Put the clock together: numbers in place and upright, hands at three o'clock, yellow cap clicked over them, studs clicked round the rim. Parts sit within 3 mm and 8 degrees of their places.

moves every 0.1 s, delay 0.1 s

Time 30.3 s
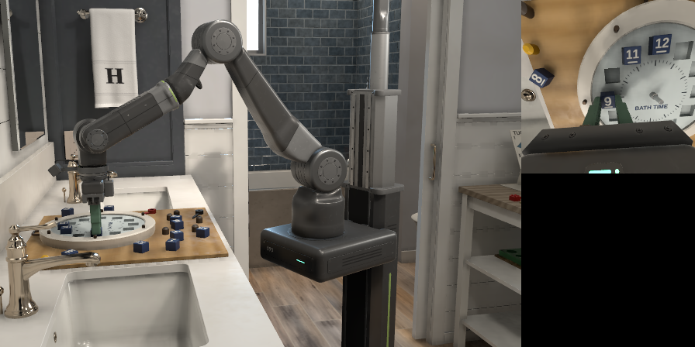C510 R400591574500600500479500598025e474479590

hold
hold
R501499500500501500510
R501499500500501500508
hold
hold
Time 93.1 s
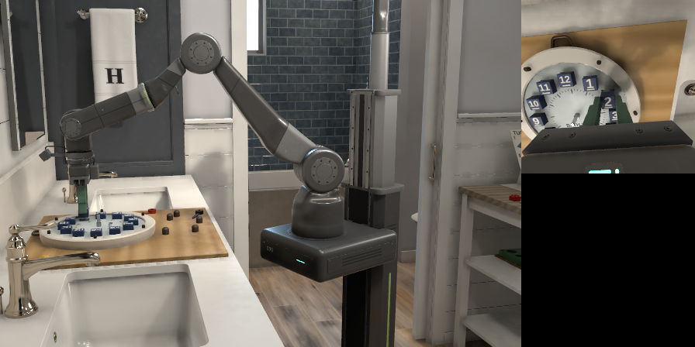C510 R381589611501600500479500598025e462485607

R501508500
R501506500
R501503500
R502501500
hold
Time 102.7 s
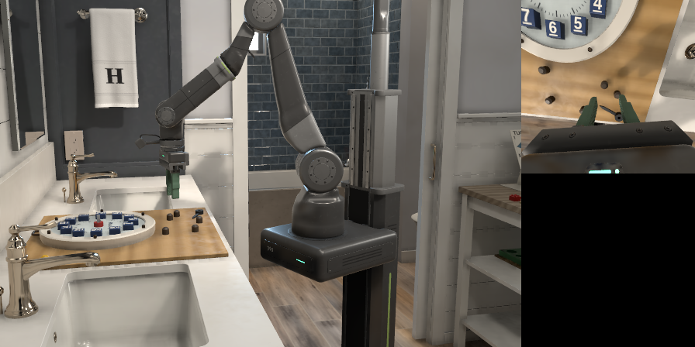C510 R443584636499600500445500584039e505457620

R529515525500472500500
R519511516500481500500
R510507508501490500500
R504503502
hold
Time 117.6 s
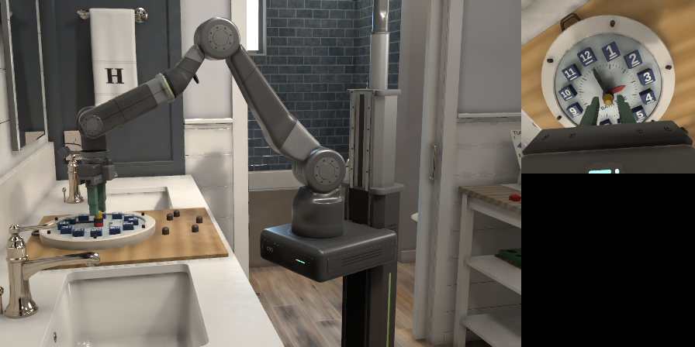C510 R396584595500600500517500599033e474475600

R524488499
R535496499
R546500498
R554501498
R556506499
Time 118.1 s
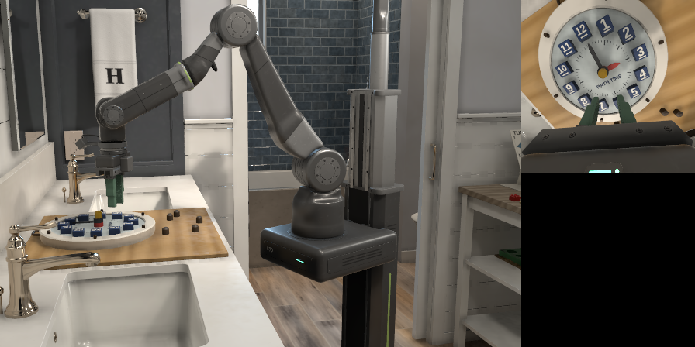C510 R413579594500600500517500599033e490465602

R554513499
R545519499
R535522499
R522518499
R512511500
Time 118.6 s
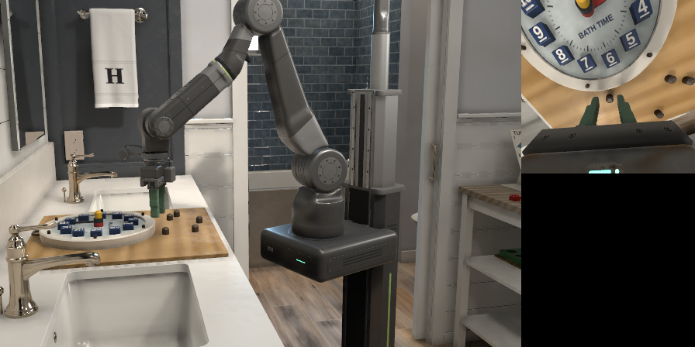C510 R436587594500600500517500599033e499461602

R505505500
hold
hold
hold
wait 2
R500500500
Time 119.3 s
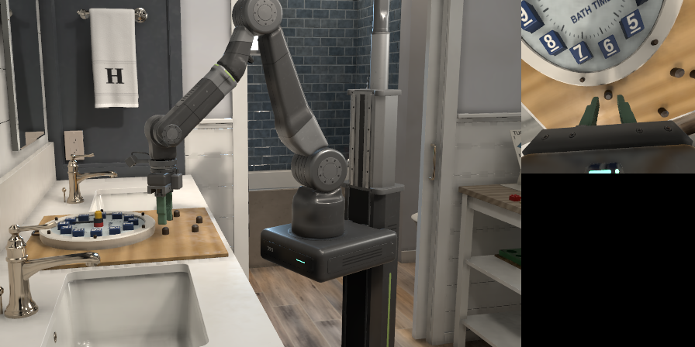C510 R439590593500600500517500599033e498461601

hold
hold
hold
R502506500
R502512501
R502514501
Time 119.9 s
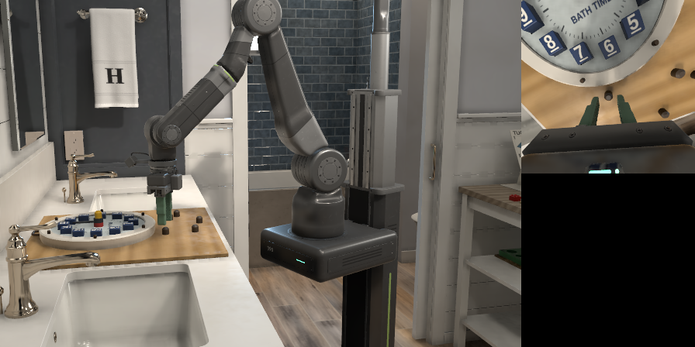C510 R439591593500600500517500599033e497461601

R501512500500500500467
R501508500
R501504500
hold
hold
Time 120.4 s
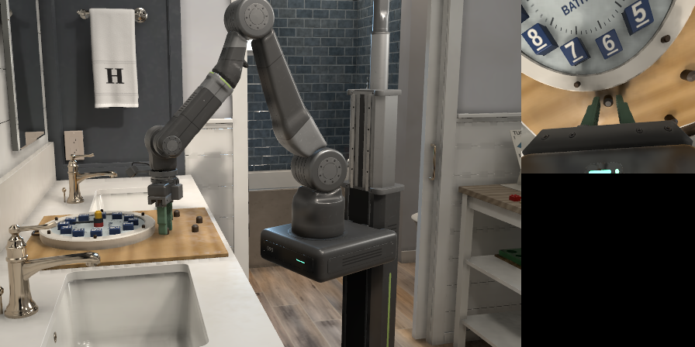C510 R439597593500600500517500599017e493464599

hold
hold
R501492500
R500484500
R496475497
R491470494
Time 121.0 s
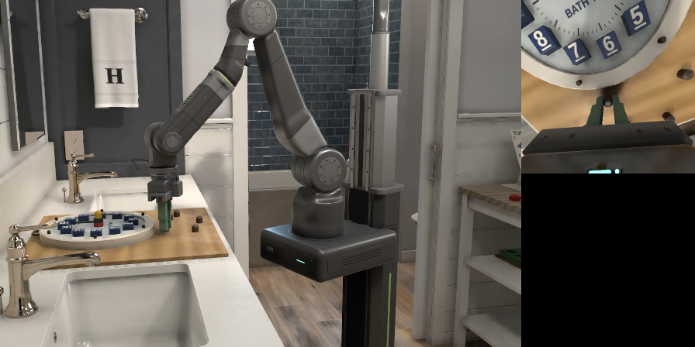C510 R439594593500600500517500599017e496462600

R485476489
R480486486
R479495486
R482499488
R489500492
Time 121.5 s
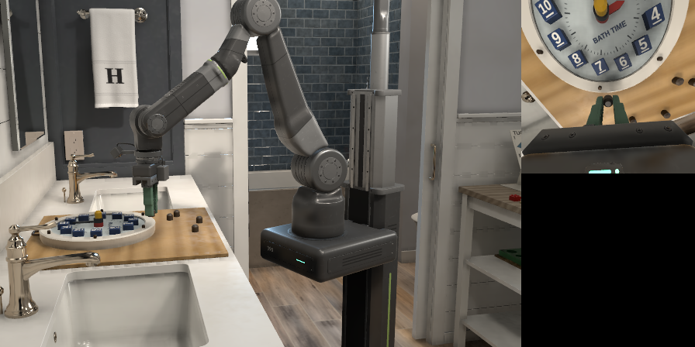C510 R430584588501600500517500599017e497462600

R495499496
hold
R500499500
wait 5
R502499501
hold
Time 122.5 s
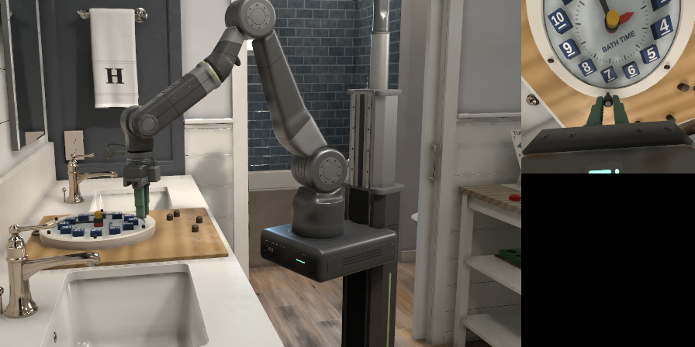C510 R426584585500600500517500599017e494463598

hold
hold
R501505499
R501510499
R501512499
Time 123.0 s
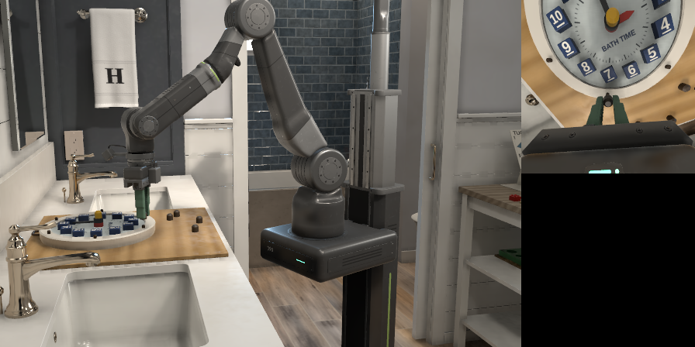C510 R427586585501600500517500599017e493464598

R501510500
R501508500
R501505501
R501502501
hold
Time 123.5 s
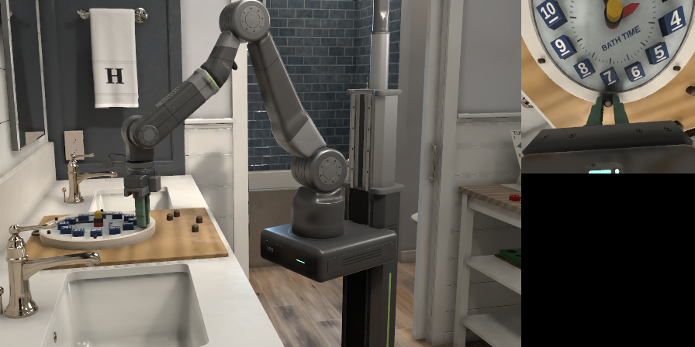C510 R427590585500600500517500599017e491466597

hold
R501504500
R501508500
R501510500
R501511500
R501511500
hold
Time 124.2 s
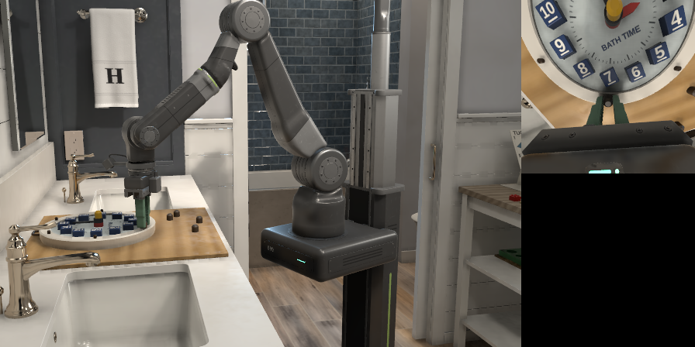C510 R427590585500600500517500599017e490466596

hold
R501506500
R501501500500500500510
R501500500500500500507
hold
hold
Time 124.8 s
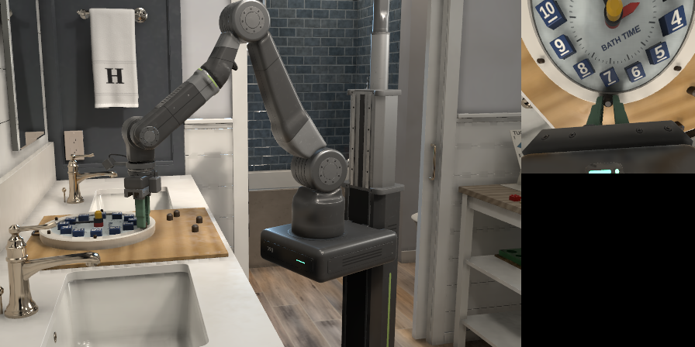C510 R427590585500600500517500599020e491466597

R501499500
R501493501
R501486501
R503482501
R506483502500500500509
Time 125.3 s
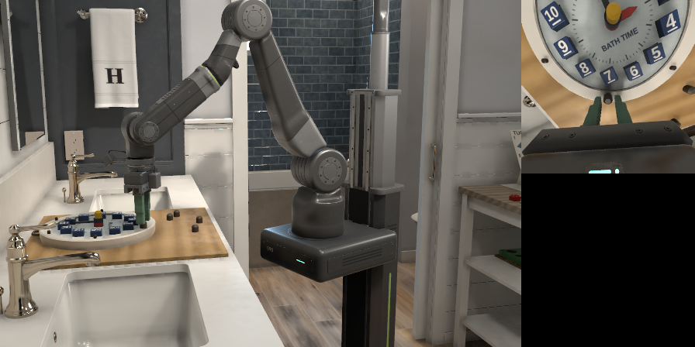C510 R427587585500600500517500599024e492465597

R517490507
R529496513
R543500520
R552503525
R550510524
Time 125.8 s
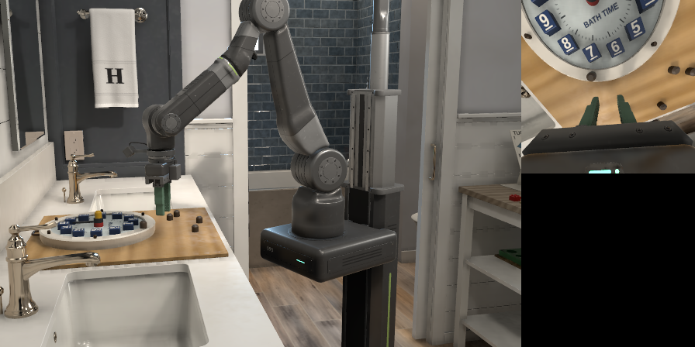C510 R441584592500600500517500599033e503459602

R541515519
R527514512
R515510507
R506505503
hold
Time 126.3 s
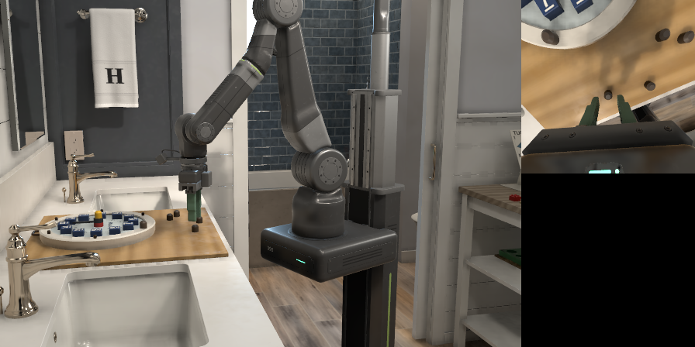C510 R457590599500600500517500599033e511456606

hold
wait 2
R500500499
R499501499
hold
hold
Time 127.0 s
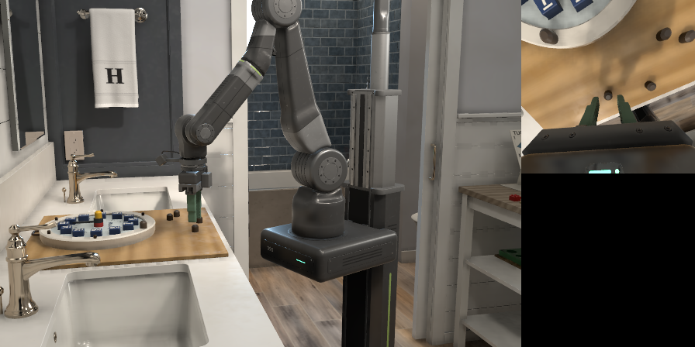C510 R457590599500600500517500599033e510456606

hold
R501506500
R502512500
R501514500
R501512500500500500467
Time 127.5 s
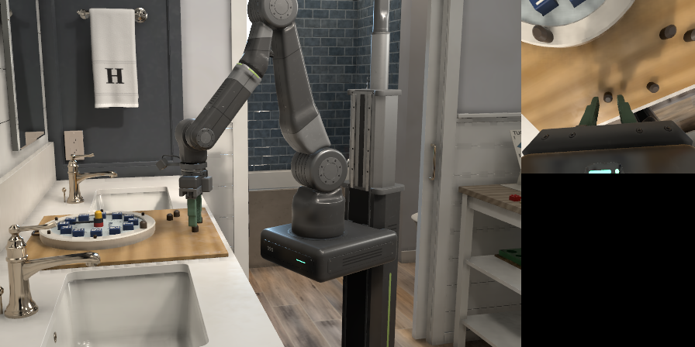C510 R457594599500600500517500599033e508457604

R501508501
R501503500
R501501500
hold
hold
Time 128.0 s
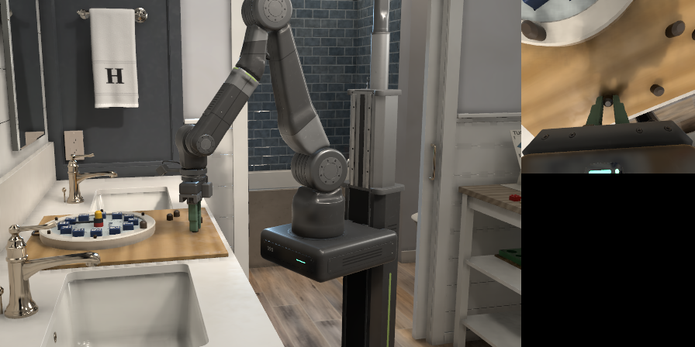C510 R457597599500600500517500599017e504459603

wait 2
R500493500
R499484499
R493473495
R484466489
R472470481
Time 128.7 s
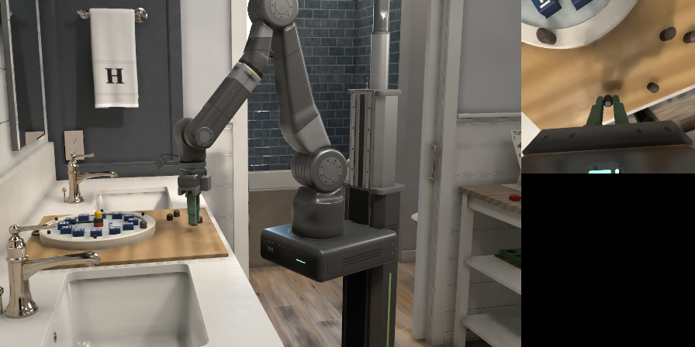C510 R456590598500600500517500599017e509457605

R462480475
R455490470
R451497467
R449500466
R449501466
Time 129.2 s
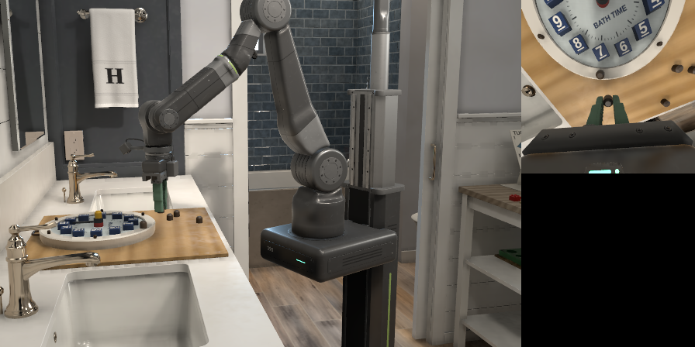C510 R432581583501600501517499599017e497462597

R451501466
R453502468
R460504473
R469506479
R481504487
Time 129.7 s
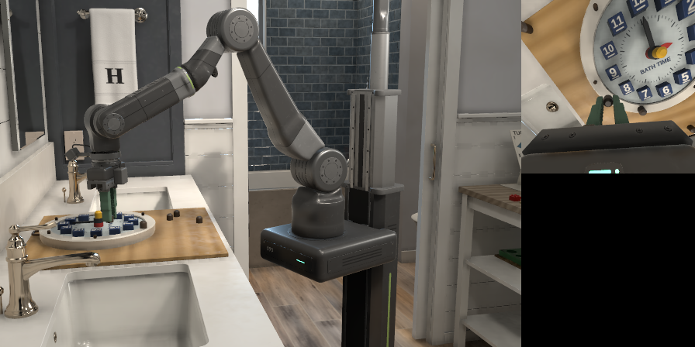C510 R408582567501600501517499599017e483473588

R490502494
R497500498
hold
hold
hold
hold
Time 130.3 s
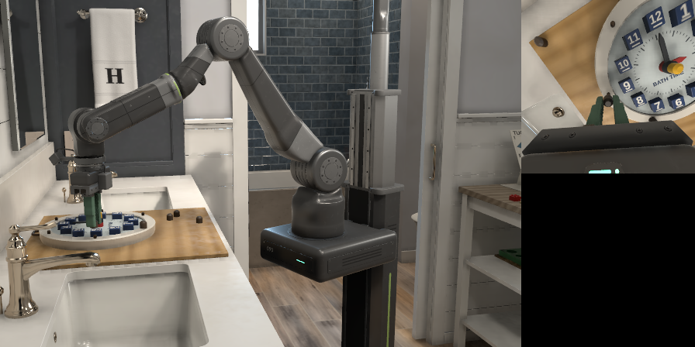C510 R402584563500600500517500599017e478477586

hold
R502499501
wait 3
R501505500
R501510500
R501512500
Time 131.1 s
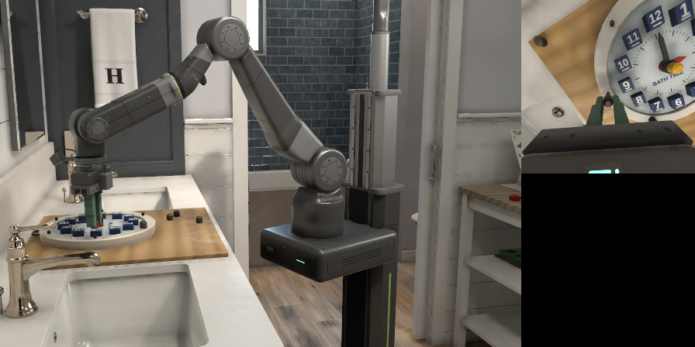C510 R403585563500600500517500599017e478477586

R501510500
R501508501
R501505500
R501502500
hold
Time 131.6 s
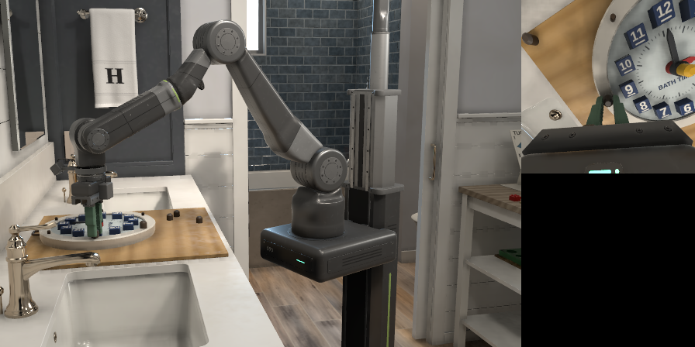C510 R403590563500600500517500599017e476479585

hold
R501504501
R501508501
R501510501
R501512500
hold
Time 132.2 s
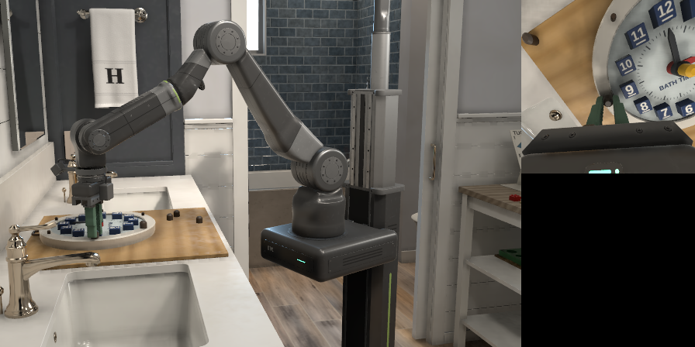C510 R403590563500600500517500599017e476479584

R501511500
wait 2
R501506500
R501501500500500500510
R501500500500500500507
hold
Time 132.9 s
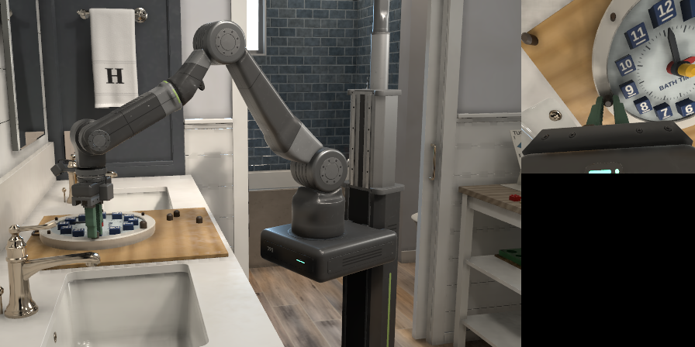C510 R403590563500600500517500599017e476479585

hold
R502498501500500500509
R502492501
R501486500
R499482499
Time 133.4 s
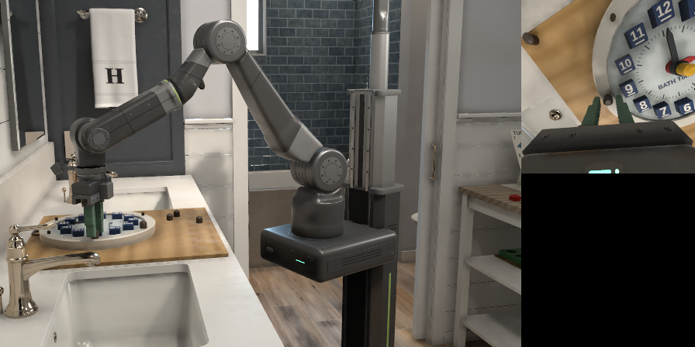C510 R403589563500600500517500599033e476479585

R497483497500499500500
R489489491500497500500
R480496484500495500500
R469500474500493500500
R461500467500491500500
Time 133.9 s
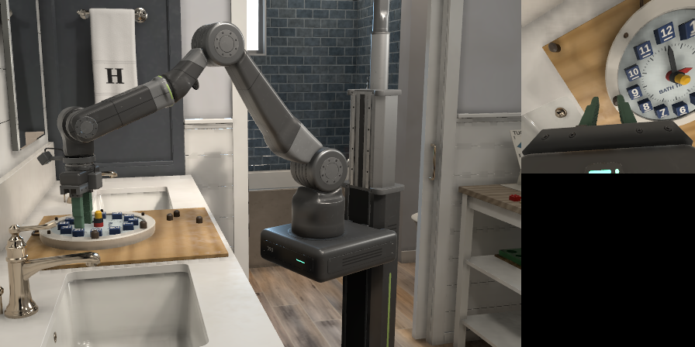C510 R394583556500600500510500600033e473483582

R456502464500490500500
R456505464499490501500
R462511469499491501500
R470515476500493501500
R481514485500496501500
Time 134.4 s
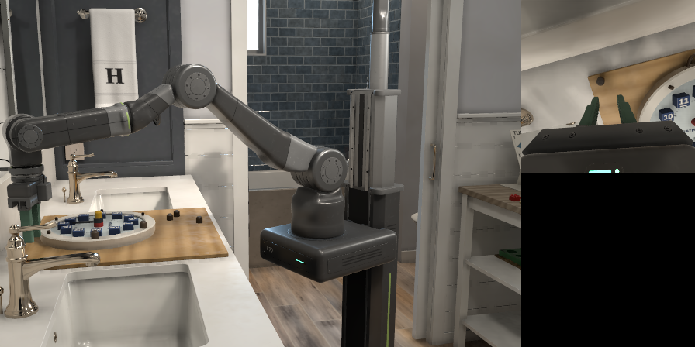C510 R373587540501600500494500600033e460504572

R490509492499498501500
R497503497
hold
R501499500500500500500
hold
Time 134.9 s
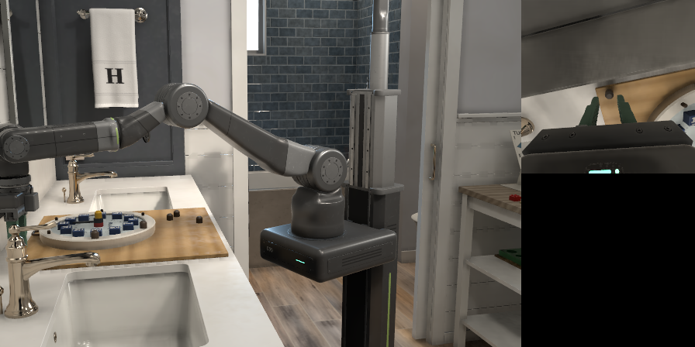C510 R369590537500600500491500600033e455514569

hold
R500505501
R499511502
R499514502
R500513502500500500467
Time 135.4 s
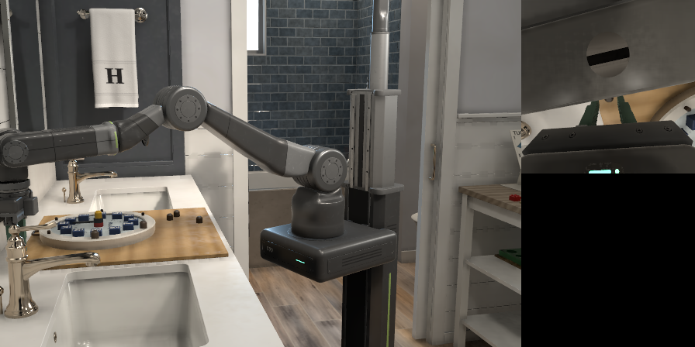C510 R369594537500600500491500600033e454516569

R501508501
R501503500
hold
hold
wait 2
R502493501
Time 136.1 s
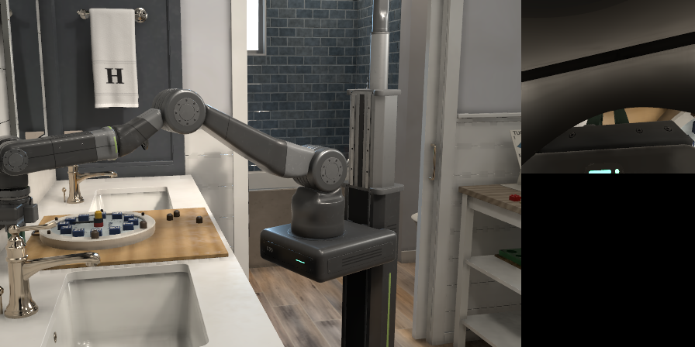C510 R368597537500600500491500600016e453517569

R502484502
R502473509
R502469519
R503475532
R505486543
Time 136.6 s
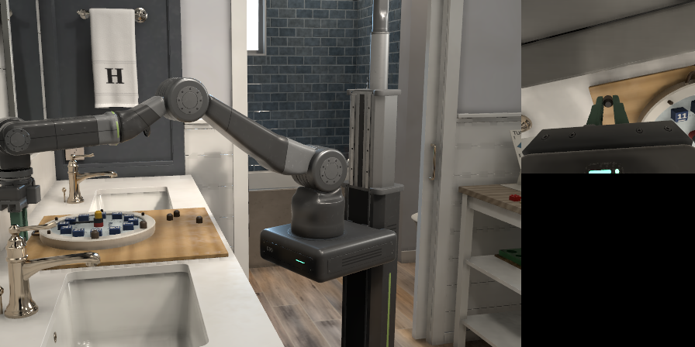C510 R369586543500600500491500600016e455511572

R506494550
R506497553
R505499547
R504499536
R503500522
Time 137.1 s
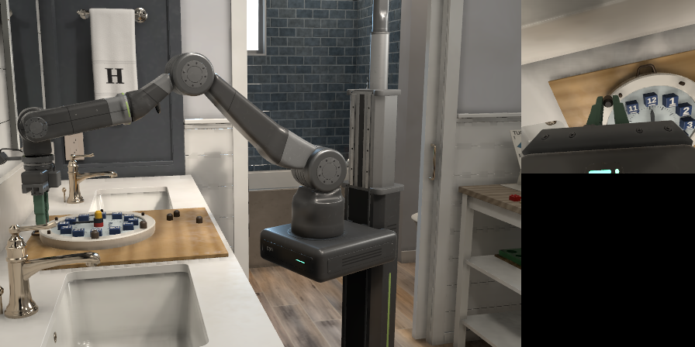C510 R371584569500600500491500600016e458497585

R502499511
R501499505
hold
hold
hold
R502505499
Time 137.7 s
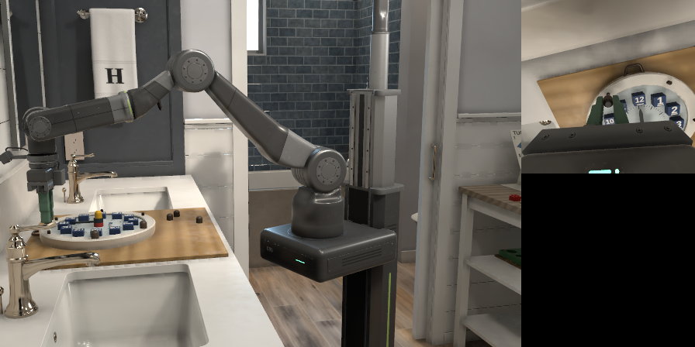C510 R372584573500600500491500600016e458495588

R502510500
R502512500
R501510500
R501507500
R501504500
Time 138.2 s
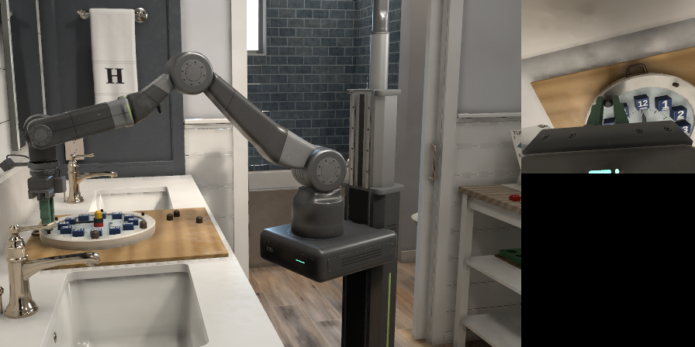C510 R372589573500600500491500600016e457497588

R501502500
hold
hold
R501505500
R501509500
R502512500
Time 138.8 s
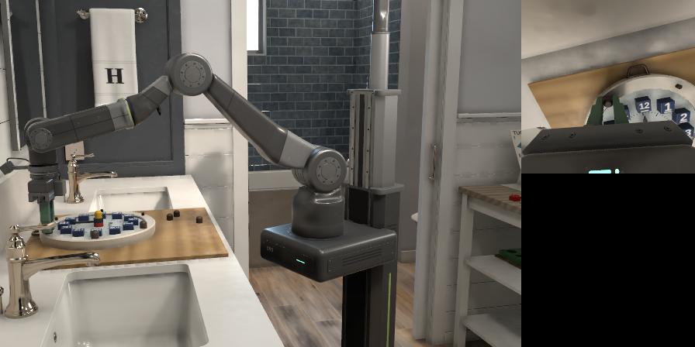C510 R372590573500600500491500600016e457497588

R502514500
hold
hold
R502507499
R502501499500500499510
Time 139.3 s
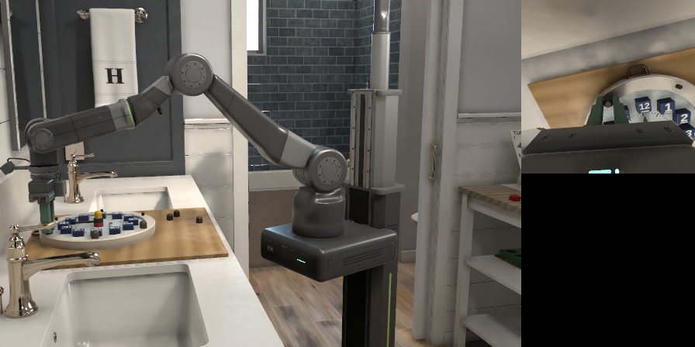C510 R372590573499600500491500600016e457497588

R502500500500500499507
hold
hold
hold
hold
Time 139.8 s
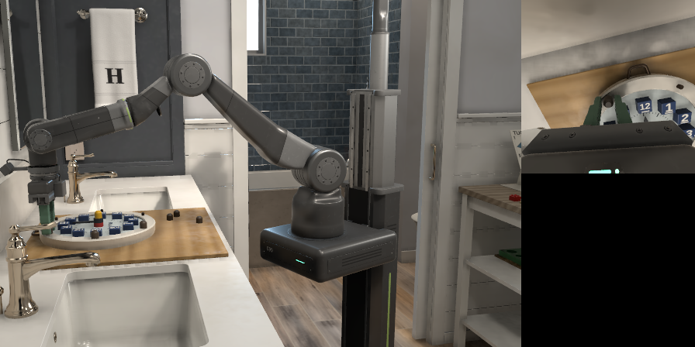C510 R372591573501600500491500600023e457497588

R501497500500499501509
R501492500
R502485500500500500500
R505476502
R510471505
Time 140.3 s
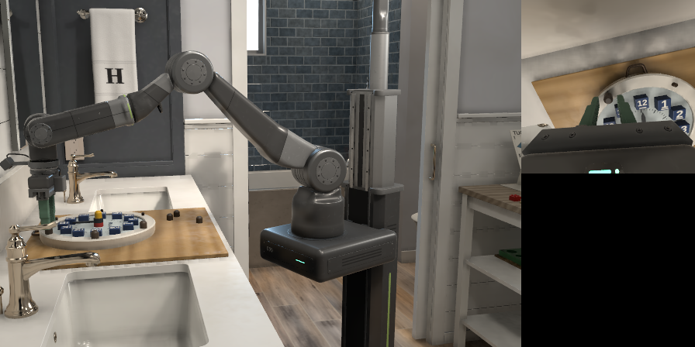C510 R372586573500600500491500600032e458496588

R523477512
R536487520
R548494527
R557498532
R560499534
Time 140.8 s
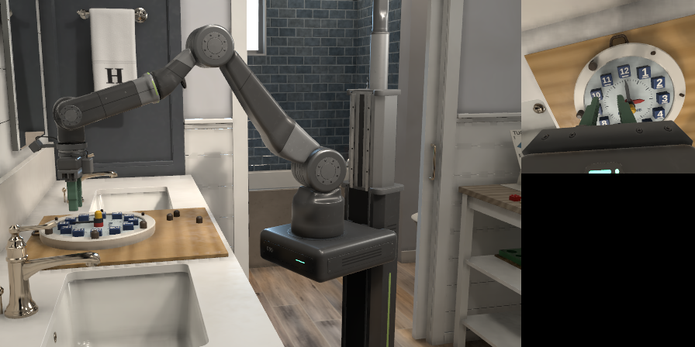C510 R393578585500600500491500600032e474476596

R560499534
R560500534
R561500534
R561502534
R560506534
